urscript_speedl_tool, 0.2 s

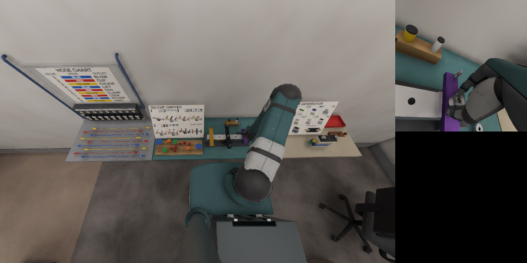R 381 944 472, 0 100 0, 48 0 88, 12, tips 15 28 125, 15 66 126, 7 44 73. Head 0 62. Camera 1037, 0 88 47, 100 0 0

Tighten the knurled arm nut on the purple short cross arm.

speedl(in_tool([0.000, 0.000, 0.000, 0.00, 0.00, 0.00]), a=5)
rq_move(209)
set_thumb([-0.010, -0.014, 0.000])
set_index([0.006, 0.016, 0.000])
set_middle([0.000, 0.000, 0.000])
set_head([0.00, 0.00])
